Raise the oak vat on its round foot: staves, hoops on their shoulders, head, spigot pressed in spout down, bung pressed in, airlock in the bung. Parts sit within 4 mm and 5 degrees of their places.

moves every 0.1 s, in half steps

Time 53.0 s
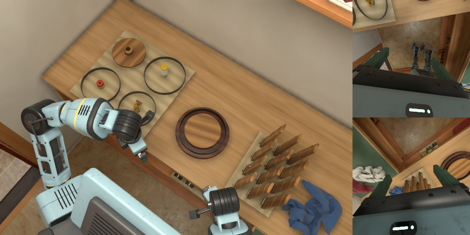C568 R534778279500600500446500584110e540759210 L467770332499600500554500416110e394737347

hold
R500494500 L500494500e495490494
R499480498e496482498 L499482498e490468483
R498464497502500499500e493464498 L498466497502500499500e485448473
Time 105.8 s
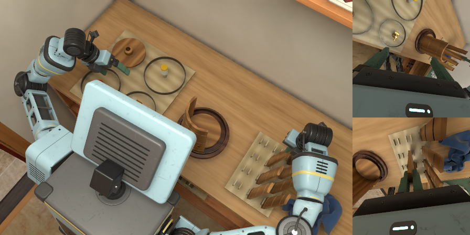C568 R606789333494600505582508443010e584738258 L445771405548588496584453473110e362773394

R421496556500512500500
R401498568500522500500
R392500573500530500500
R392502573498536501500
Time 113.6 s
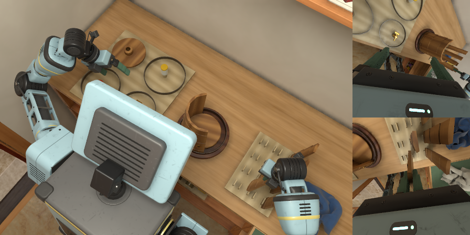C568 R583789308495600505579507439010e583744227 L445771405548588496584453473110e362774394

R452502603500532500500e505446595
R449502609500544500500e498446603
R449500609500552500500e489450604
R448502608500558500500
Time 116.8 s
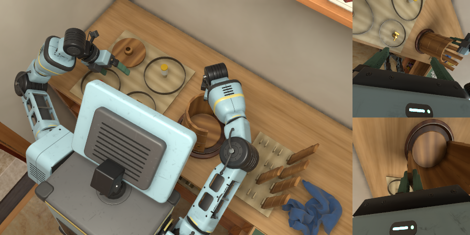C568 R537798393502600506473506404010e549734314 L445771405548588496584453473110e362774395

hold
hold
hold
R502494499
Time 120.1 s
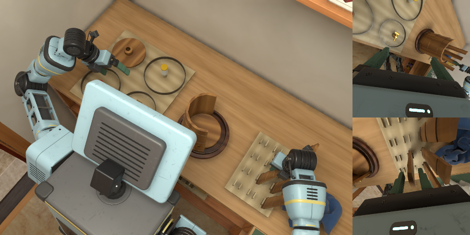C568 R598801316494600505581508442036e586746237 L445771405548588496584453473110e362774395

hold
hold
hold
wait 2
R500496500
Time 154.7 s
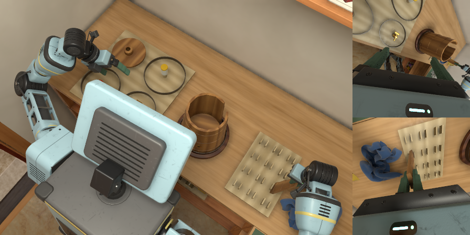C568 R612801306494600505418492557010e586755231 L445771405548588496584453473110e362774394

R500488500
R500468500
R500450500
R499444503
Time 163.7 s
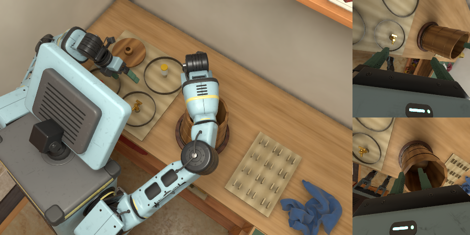C568 R521780388505600501600495508036e519733311 L453785406546588487578453458110e372782440

hold
hold
R503500476515514503500 L506526516511520501460
R511502451532528504500 L513552531522540504460
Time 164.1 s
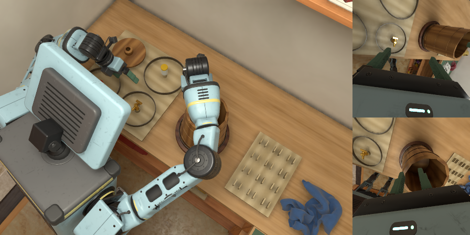C568 R522780386505600508600495501036e522732307 L454789408545589488573456448095e372783440

R530498437543532513500 L517564535531554508460
R544492441551528522500 L516564537533562508460
R559490443556524531500 L514564538532566509460
R567488442558520537500 L513560536532568509464
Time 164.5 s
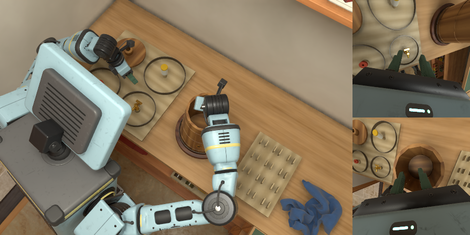C568 R532778373493589544597516483036e534740276 L457802416534594490542476412037e372786439

R571484441559520541500 L512554535529570509500
R571482441559520544500 L510552533526570509500
R567482442556518547500 L511552531525570510500
R565482444555516548500 L511554531523572512500
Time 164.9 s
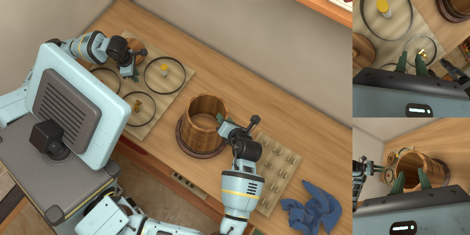C568 R547774360477557579583554485036e534756248 L459814423522597493492495400023e375787439

R564482442553516552500 L510552533520572511500
R558482442550518555500 L512554535518572511500
R543484442545518559500 L513556534516572513500
R525490444539516561500 L512558535515574514500
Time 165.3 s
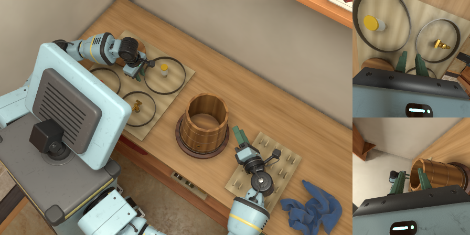C568 R558770347474515595552585501036e529766233 L461826430510599496441503419023e380787438

R498500452530516556500 L512562535512574514500
R467510462516518549500 L512570535509570513500
R428524478500520540500 L509576526506556510500
R399536490489520530500 L506570519504538507500e516512491
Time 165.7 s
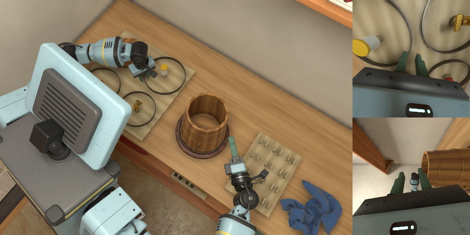C568 R548774340486500599521598503036e521766219 L464842436499600499411499454023e387789436

R385546496484518522500 L501544510503518503500e507506496
R394550494486516517500
R429544485497508518500 L502502499
R469536479507502520500 L502500499500500500500
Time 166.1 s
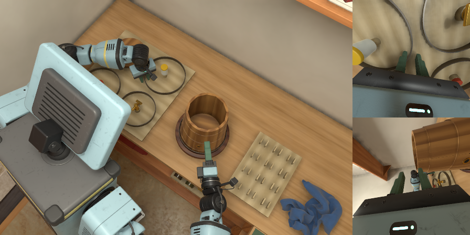C568 R530784338495505600506600495036e513762211 L463845437499600500409499458023e387790435

R495526491510502515500
R502520509508500509500
R502510514
R501504507
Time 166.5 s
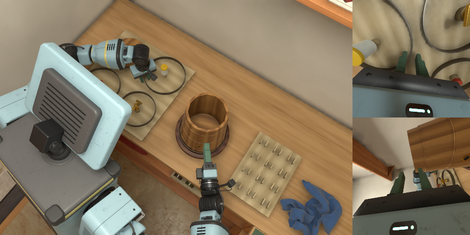C568 R530787339495500600500600500036e514764212 L464845437498600500409498459023e388790435

hold
hold
hold
L500518500
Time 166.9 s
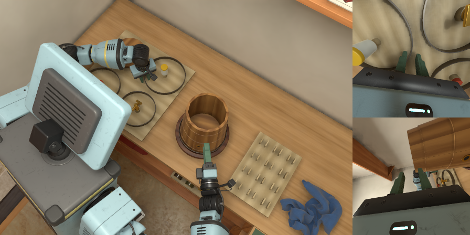C568 R530787339495500600500600500036e514764212 L464845437499600500409499459023e388790435

L500536500502500499500
L499544498
L500540500
L500524500
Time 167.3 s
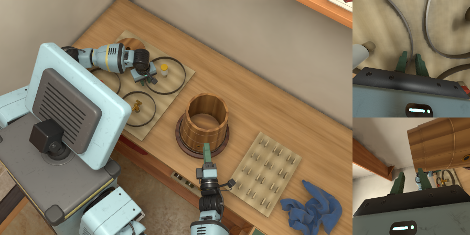C568 R530787339495500600500600500036e514764212 L464854437499600500409499459023e387794434

hold
L500500500
hold
L500500500500500500477
L500500500
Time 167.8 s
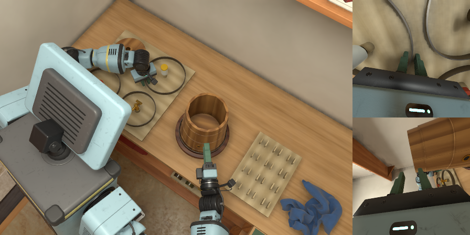C568 R530787339495500600500600500036e514764212 L464854437499600500409499459010e387794434

hold
hold
L500494500
L500464500
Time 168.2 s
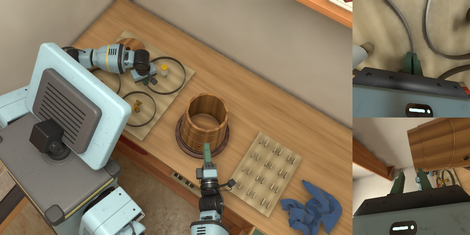C568 R530787339495500600500600500036e514764212 L463853437498600500409499459003e387794434

L498428501500502500500
L498400507502508499500
L495390512502514499500
L493384517502522499500
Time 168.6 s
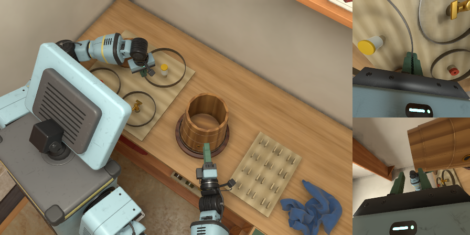C568 R530787339495500600500600500036e514764212 L463832439499600501406499466003e387786437

L493382522500526500500
L494380524500528500500e502428514
L495380525500530497500e497404515
L497380524500530497500e497396508
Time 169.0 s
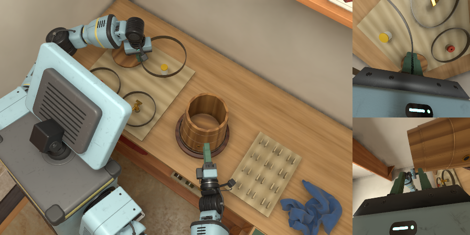C568 R530787339495500600500600500036e514764212 L462806444499600500401499488003e387770440

L501384520502532499500e504402499
L513404500502530499500e515416493
L527430476502528499500e526440488
L546454447500534497500e542456482
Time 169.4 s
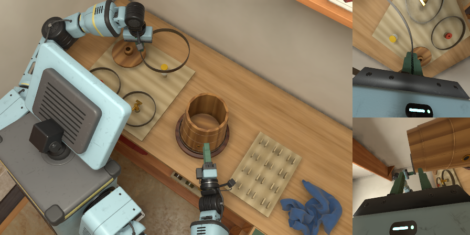C568 R530787339495500600500600500036e514764212 L466788443499600501401498511003e391752438

L562474425500538497500e554464474
L572488412500542500500e569476467
L578492406500542500500e577486460
L581496407499540498500e581494453
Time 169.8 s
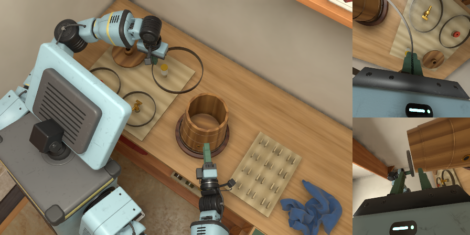C568 R530788339495500600500600500036e514764212 L481785424498600501409498541003e405747431

L581496407500538497500e579494448
L578500406500536497500e578496440
L576506405499532498500e577498433
L577504402499528498500e575498425
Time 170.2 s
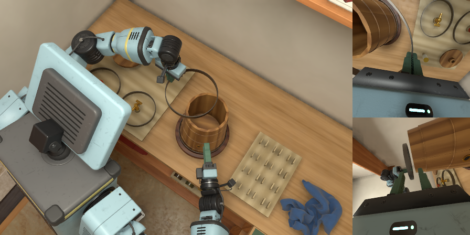C568 R530787339495500600500600500036e514764212 L496785406499600501421498561003e423746418

L571508405500524497500e571502423
L557506416500516497500e555500429
L540504433499508498500e540498442
L521504463499504498500
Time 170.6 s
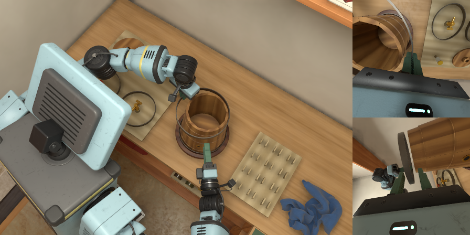C568 R530787338495500600500600500036e514764212 L509787387498600502430498571003e435746402

hold
hold
L500498500
L502500499496500498500
